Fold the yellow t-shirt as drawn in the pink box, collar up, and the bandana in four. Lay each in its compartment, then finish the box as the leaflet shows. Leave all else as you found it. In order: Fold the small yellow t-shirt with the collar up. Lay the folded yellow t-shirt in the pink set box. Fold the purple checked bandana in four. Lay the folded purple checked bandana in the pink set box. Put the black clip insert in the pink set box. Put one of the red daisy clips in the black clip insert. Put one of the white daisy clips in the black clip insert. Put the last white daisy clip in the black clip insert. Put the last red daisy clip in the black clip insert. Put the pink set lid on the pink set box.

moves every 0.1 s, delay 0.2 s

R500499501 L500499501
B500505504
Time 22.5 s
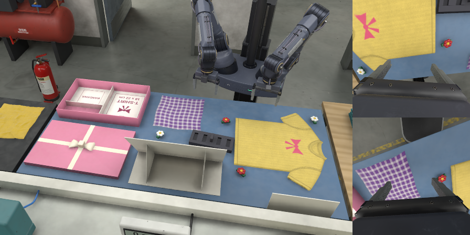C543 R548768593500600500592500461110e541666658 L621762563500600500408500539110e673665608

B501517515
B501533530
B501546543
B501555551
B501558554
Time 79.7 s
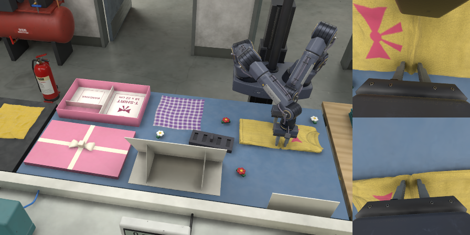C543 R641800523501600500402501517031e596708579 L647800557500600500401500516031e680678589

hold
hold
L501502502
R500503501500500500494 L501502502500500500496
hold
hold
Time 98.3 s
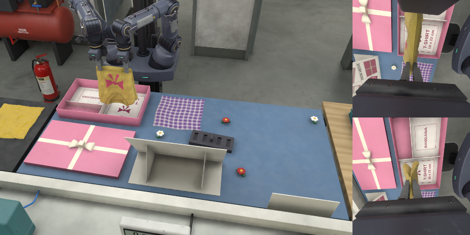C543 R413728587501600500517500599008e383670659 L447727581500600499517501599007e498669642

hold
hold
hold
hold
hold
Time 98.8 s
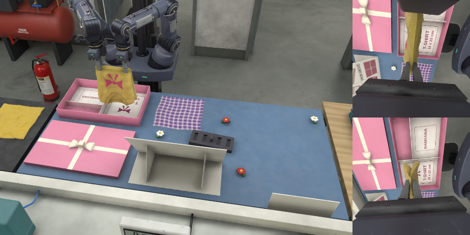C543 R412728587501600500517500599008e381670660 L446727582500600499517501599007e497669642

hold
hold
hold
hold
hold
hold
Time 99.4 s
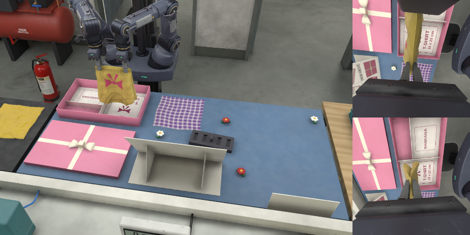C543 R412728587501600500517500599008e381670660 L446727582500600499517501599007e497669642

hold
hold
R502500498 L501500498
R503502495 L503502495
R505504491 L504505491
R505506489 L504506489
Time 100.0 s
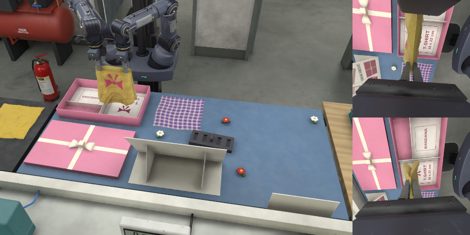C543 R413728587501600499517500599008e381670659 L446727581500600499517501599007e497669642

R505507488500501501500 L504508488
R504509490 L503509489
R502510492 L501510491
R500511493 L499511493
R500513494 L499513495
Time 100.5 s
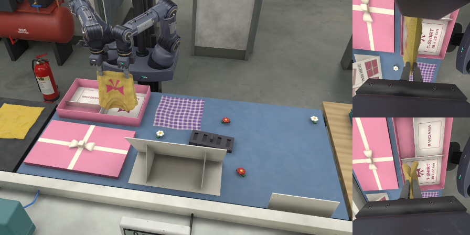C543 R415732581500600500517500598008e384673654 L448732575500600500517500599007e496671638

R500515495 L499515496
R499515495 L499515495
R499514495 L499515495
R499514494 L499514494
R499513493 L499513493
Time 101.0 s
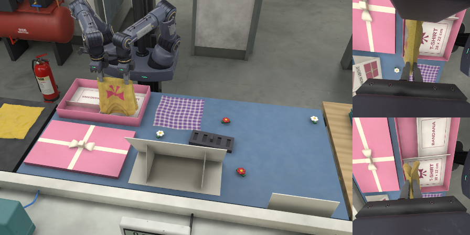C543 R414739577500600500517500598008e384676650 L447739572500600500517500599007e494673635

R499512492 L498512492
R499512492 L498512491
R498511491500500500500 L499511491
R498511492 L499510492
R498508493 L498508493
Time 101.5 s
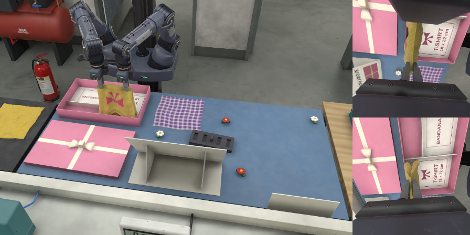C543 R414746573500600500517500599008e385679646 L446746567500600500517500599007e492676631

R499505495 L498505495
R500502498 L499503498
hold
hold
R500499501
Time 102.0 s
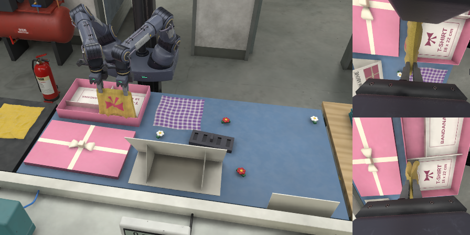C543 R413750570500600500517500599008e386682643 L446750564500600500517500599007e491679628

hold
hold
hold
hold
hold
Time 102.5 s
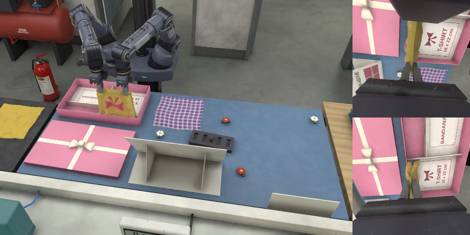C543 R413750570500600500517500599008e386682643 L446750564500600499517501599007e491679628

hold
hold
hold
hold
hold
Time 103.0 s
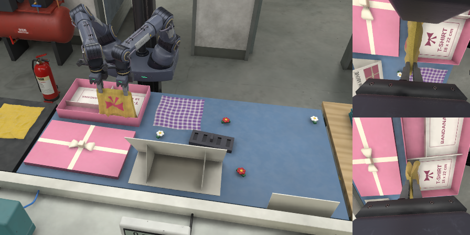C543 R413750570500600500517500599008e386682643 L446750564500600499517501599007e491679628

R501501504499500500500 L501501504
R501504507498500500500 L502503507499501500500
R502506511497500501500 L503506511497501500500
R502507513496500501500 L502507513496500500500
R503507515495500501500 L503507516495500501500
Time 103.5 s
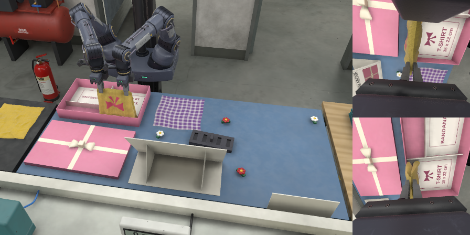C543 R414751571500600498517502599008e385681644 L446751566500600499517502598007e492678629

R503506517494500501500 L503507517495500501500
R503505518494500501500 L504506518494500501500
R503505518494500501500 L503505518494500501500
R503505518494500501500 L503504518494500501500
R503505519494500501500 L503505518494500501500
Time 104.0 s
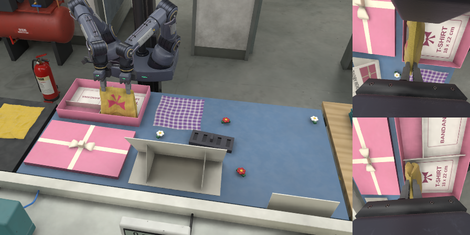C543 R415755579498599489517511598008e383675652 L448755573499599489517511598007e496672636

R503506518495500501500 L504506518495500501500
R503507517496500500500 L504507517496500501500
R503508516496500500500 L503508516496501501500
R502508516496500501500 L502508515496501501500
R502509516496500501500 L502510516496500500500
